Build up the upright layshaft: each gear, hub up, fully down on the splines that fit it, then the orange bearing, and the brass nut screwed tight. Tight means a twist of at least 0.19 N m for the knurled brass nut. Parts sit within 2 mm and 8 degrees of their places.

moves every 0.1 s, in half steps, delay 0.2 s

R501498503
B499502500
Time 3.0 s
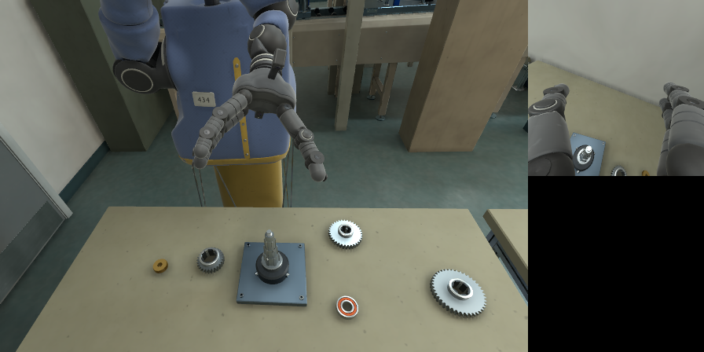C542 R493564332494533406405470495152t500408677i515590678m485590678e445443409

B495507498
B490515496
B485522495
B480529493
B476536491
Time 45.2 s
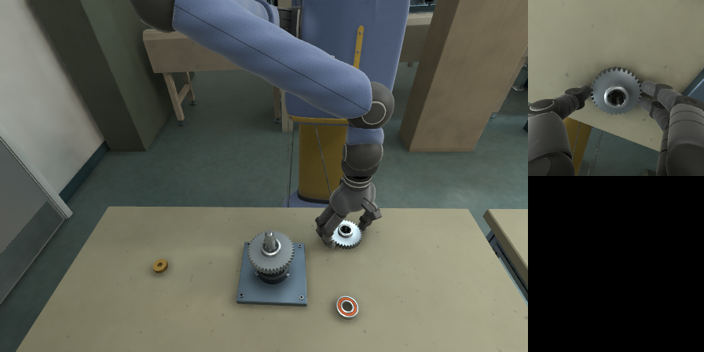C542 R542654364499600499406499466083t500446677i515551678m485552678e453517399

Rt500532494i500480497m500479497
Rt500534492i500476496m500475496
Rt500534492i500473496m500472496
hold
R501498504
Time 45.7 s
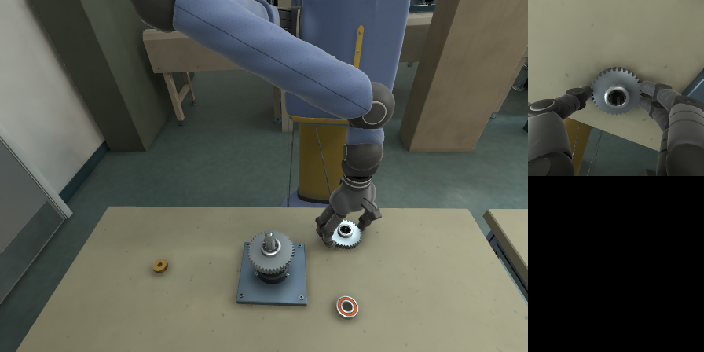C542 R542654364499600499406499466079t500449676i515551678m485551678e453517399

R501484504
R501462502
R497430499499502498500
R490404495500504500500
R475402487500506500500
R457408476500510500500e466454540
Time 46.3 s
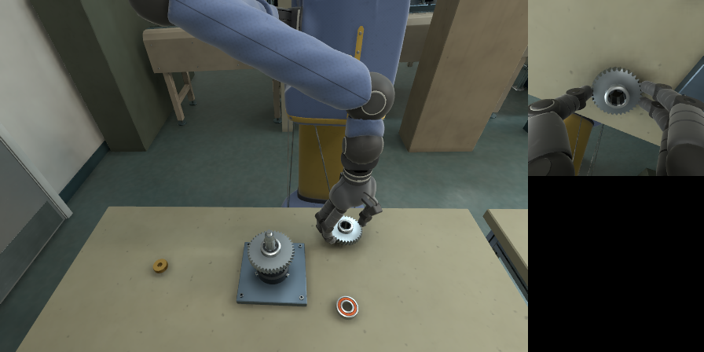C542 R541644364500600499406500466079t500449676i515550678m485551678e450510403

R444414469502512499500e465458542
R441414466502512499500e467462542
R440418468501512502500e470468539
R437422467499512503500e473470535
R432432464501512502500e473476534
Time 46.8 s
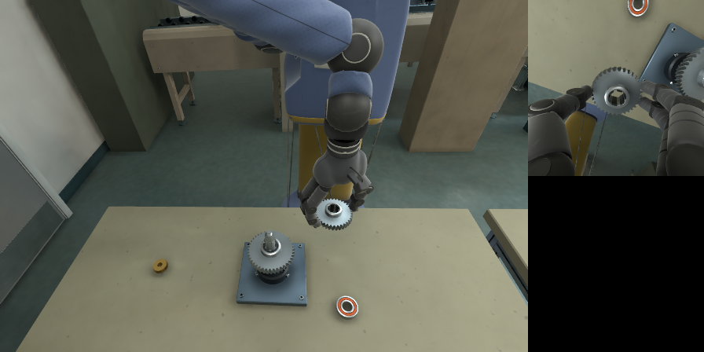C542 R529623357501600500403501475079t500449676i515550678m485551678e441501413

R426442458500508500500e475482529
R419460456501506502500e475492522
R415472455e476498518
R420486458e479504513
R432494464e483506507
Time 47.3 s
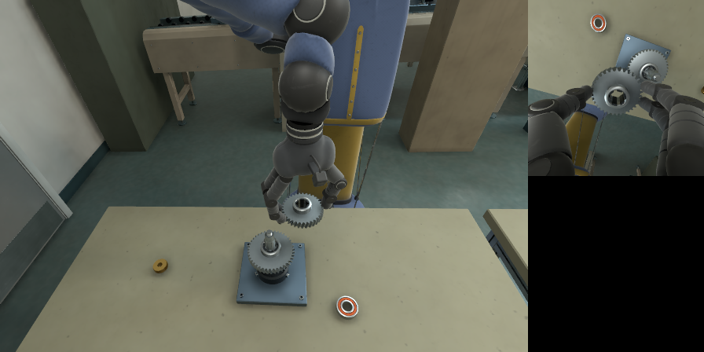C542 R508608346501600500401501483079t500449676i515550678m485551678e433495422

R457506478e489510499
R484512490e496512493
R497508499e498510494
Re499506498
R503492503498500501500
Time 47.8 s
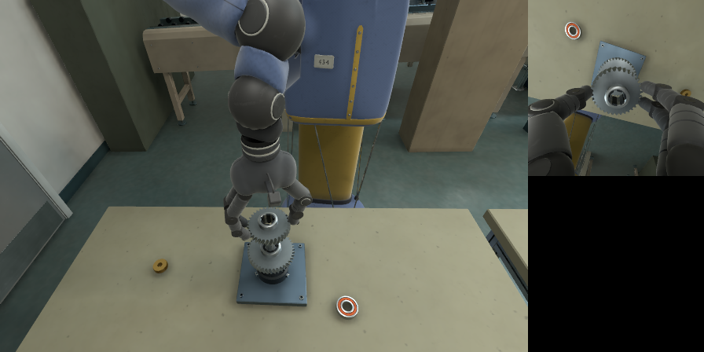C542 R492609338500600501401501484079t500449676i515550678m485551678e429497424

hold
hold
hold
R504512501
R507528502
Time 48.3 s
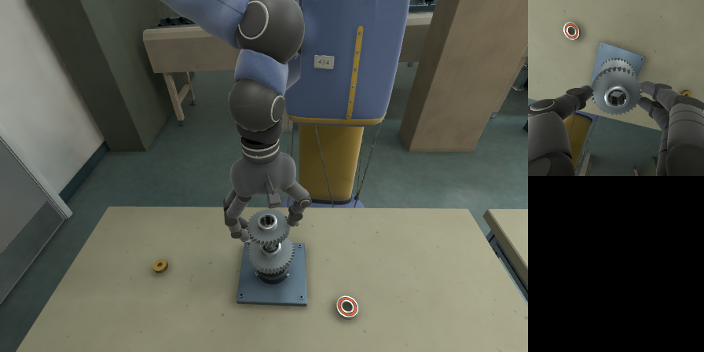C542 R492609338500600500401500484079t500449676i515550678m485551678e429497424

R505532503
R503528501
R503524501
R503518501e501512489
R503516501e501510491
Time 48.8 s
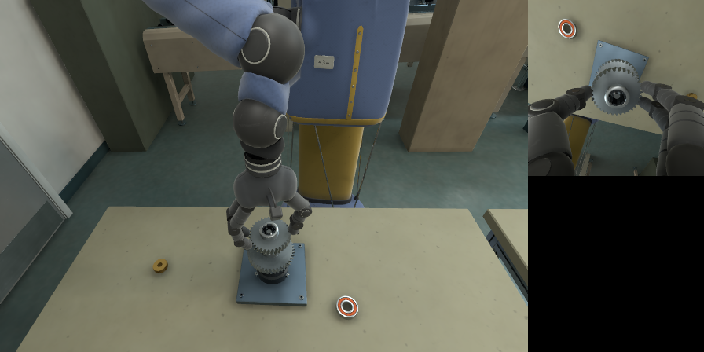C542 R493617338500600500401500484079t500449676i515550678m485551678e428501421

R504516501e500514492
R502516499e499518490
R502512499e500514492
R503504501e500510494
R503498501e501506496
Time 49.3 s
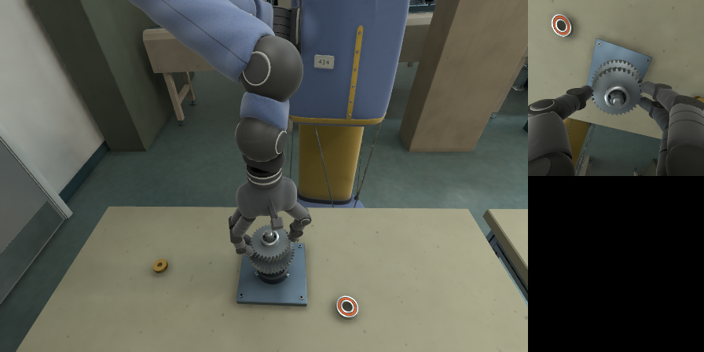C542 R493624338500600500401500483079t500449676i515550678m485551678e428504419

Re501506496
hold
R502502499t500525496i500479497m500479497
Rt500509500i500493500m500493500
Rt500499500i500501500m500501500
Rt500498500i500502500m500502500
Rt500497500i500503500m500503500
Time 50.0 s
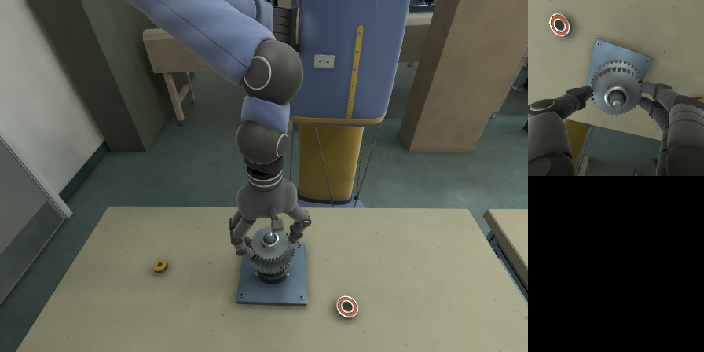C542 R493625338500600500401500484081t500448677i515551678m485552678e428504419

Rt500497500i500504500m500503500
Rt500493500i500506500m500507500
R503496503m500504500
Rt500497500m500502500
R503496503m500499500
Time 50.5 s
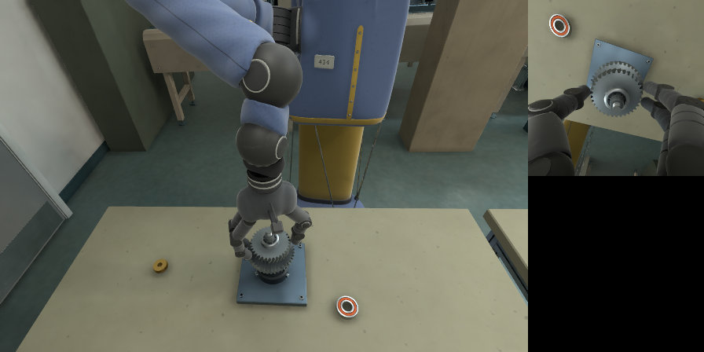C542 R493625338500600500401500484091t500443677i515556678m485557678e427505419

hold
hold
hold
R503480501
R503458501
R503434503
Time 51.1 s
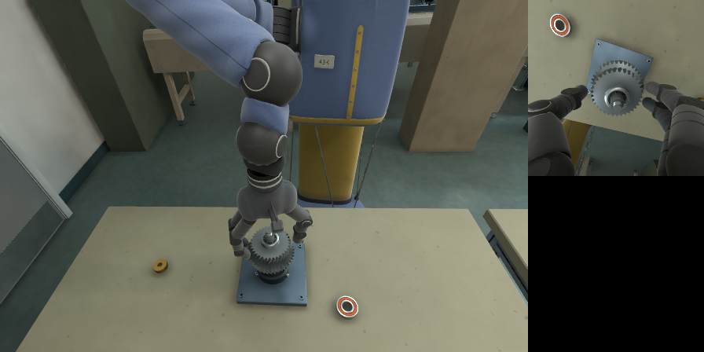C542 R493625338500600500401500484096t500440677i515558678m485559678e427505419

R509420501t500504500i500496500m500496500
R531422491494500500500t500512500i500488500m500488500
R556442478485500498500i500488500m500488500e518476505
R577470472476502497500t500509500i500488500m500488500e515492495
R590494468471504494500t500511500i500489500m500489500e514508485
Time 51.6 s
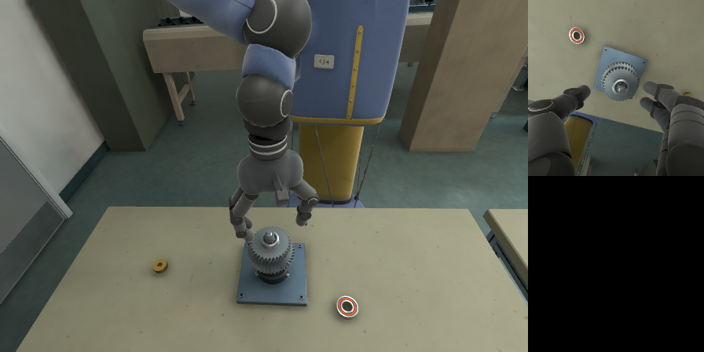C542 R497607336501600496401500484081t500448677i515551678m485552678e429497423

R592510465471504494500t500507499i500494499m500494499
R592518465469504493500t500502500i500498500m500498500
R583538470469504493500t500504500i500497500m500496500
R571562478471502494500t500515497i500488498m500488498
R548582485475502495500t500504500i500497500m500497500e501554464
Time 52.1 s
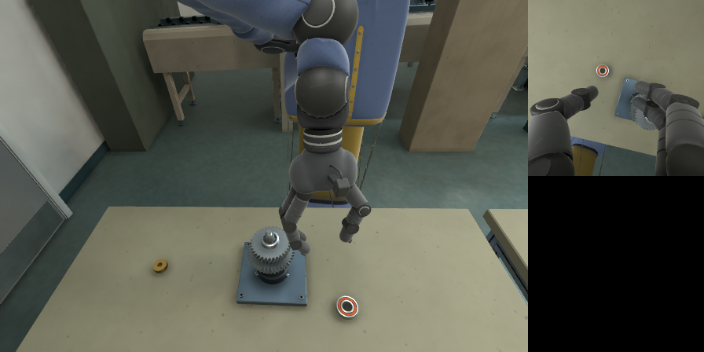C542 R521608326504595470401500487060t500458676i515541678m485541678e435497419

R529594493479502494500t500497501i500501501m500502501e494562466
R518592498484502495500m500505501e489562472
R513580500486502496500e492558475
R509558501489500497500t500499500i500501500
R507536502493500498500
